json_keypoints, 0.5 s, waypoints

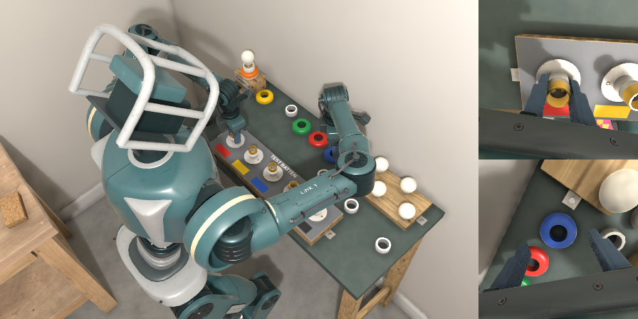R 548 -69 66, 5 -5 -100, -71 -71 0, 80. L 347 185 54, 0 0 -100, -17 -99 0, 27. Base. Camera -130 -609 1195, 30 50 -81, 76 -64 -11
{"right": {"points": [541.6, -62.2, 185.9, 583.0, -33.5, 66.2, 512.7, -104.0, 66.3]}, "left": {"points": [346.4, 184.4, 173.9, 342.9, 161.2, 53.8, 351.0, 207.9, 54.0]}, "base": [0.0, 0.0, 0.000]}

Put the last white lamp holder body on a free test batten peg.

{"right": {"points": [541.7, -62.1, 185.8, 583.1, -33.4, 66.0, 512.8, -103.9, 66.2]}, "left": {"points": [346.4, 184.5, 172.9, 341.9, 154.8, 52.9, 352.0, 214.3, 52.9]}, "base": [-0.2, 0.0, 0.000]}
